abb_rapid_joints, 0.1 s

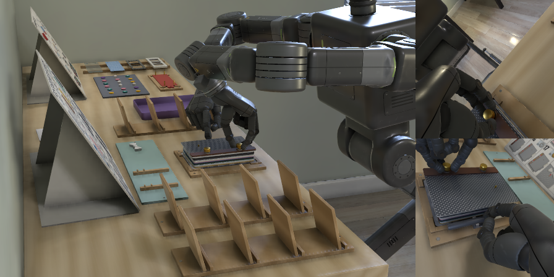R joints 90 67 -93 128 -93 42 -161, 380 -130 16, -21 24 -95, 69 72 2, 0, tips 32 78 94, 29 110 121, 5 40 64, -10 37 59, -22 38 55. L joints 105 12 -99 90 128 -102 -121, 372 34 50, 0 0 -100, 95 -31 0, 9, tips 14 -33 124, 24 -57 125, 6 -57 126, -10 -43 56, -22 -42 51. Torso joints 191. Base. Camera 825 1295 531, -27 -90 -33, -96 29 0
T_ROB_R: MoveAbsJ [89.8,66.7,-92.5,128.0,-93.2,42.1,-161.2], vmax, fine, tool0;
T_ROB_R: g_MoveTo 0.0;
T_ROB_R: Set_thumb [32.5,78.3,94.2];
T_ROB_R: Set_index [29.0,109.9,121.3];
T_ROB_R: Set_middle [5.4,40.4,64.2];
T_ROB_R: Set_ring [-10.1,37.5,58.7];
T_ROB_R: Set_little [-22.2,37.6,54.6];
T_ROB_L: MoveAbsJ [104.8,12.5,-99.5,89.7,127.8,-101.6,-120.8], vmax, fine, tool0;
T_ROB_L: g_MoveTo 8.8;
T_ROB_L: Set_thumb [13.8,-33.1,123.6];
T_ROB_L: Set_index [24.0,-56.9,124.9];
T_ROB_L: Set_middle [5.5,-56.9,125.7];
T_ROB_L: Set_ring [-10.1,-42.6,55.8];
T_ROB_L: Set_little [-21.8,-41.9,50.9];
Set_torso [190.7];
Set_base [0.0,0.0,0.0];

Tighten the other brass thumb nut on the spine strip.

T_ROB_R: MoveAbsJ [89.9,66.4,-92.8,127.9,-93.4,42.9,-160.7], vmax, fine, tool0;
T_ROB_R: Set_thumb [32.5,78.2,94.2];
T_ROB_R: Set_index [26.5,103.7,123.4];
T_ROB_R: Set_middle [5.4,40.4,63.8];
T_ROB_R: Set_ring [-9.9,37.3,59.3];
T_ROB_R: Set_little [-21.8,37.7,55.0];
T_ROB_L: MoveAbsJ [104.4,14.9,-99.0,90.2,129.5,-98.0,-113.8], vmax, fine, tool0;
T_ROB_L: g_MoveTo 11.2;
T_ROB_L: Set_thumb [13.8,-31.6,123.6];
T_ROB_L: Set_index [23.9,-58.4,125.0];
T_ROB_L: Set_middle [5.5,-59.0,125.7];
T_ROB_L: Set_ring [-10.4,-42.5,55.9];
T_ROB_L: Set_little [-21.4,-41.8,51.1];
Set_base [-0.1,-0.1,0.0];
